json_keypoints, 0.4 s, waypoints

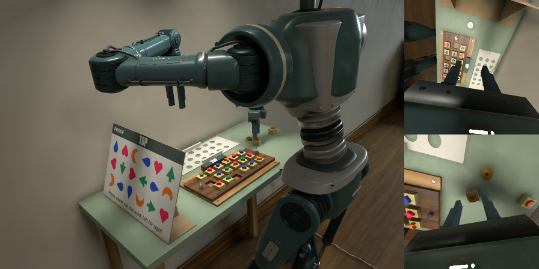R 395 -268 61, 0 1 -100, 43 -90 -1, 46. L 411 148 321, 0 1 -100, 100 -2 0, 46. Base. Camera -374 764 628, 68 -62 -40, -70 -71 -9
{"right": {"points": [395.0, -268.4, 180.6, 380.9, -237.6, 60.8, 409.3, -297.6, 60.4]}, "left": {"points": [411.1, 147.4, 440.8, 444.4, 147.4, 320.8, 378.1, 148.8, 320.8]}, "base": [0.0, 0.0, 0.000]}

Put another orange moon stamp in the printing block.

{"right": {"points": [394.5, -268.7, 165.4, 380.1, -240.6, 45.4, 409.1, -297.1, 45.5]}, "left": {"points": [411.1, 147.2, 440.9, 444.3, 147.2, 320.9, 378.0, 148.7, 320.9]}, "base": [0.1, 0.0, 0.000]}
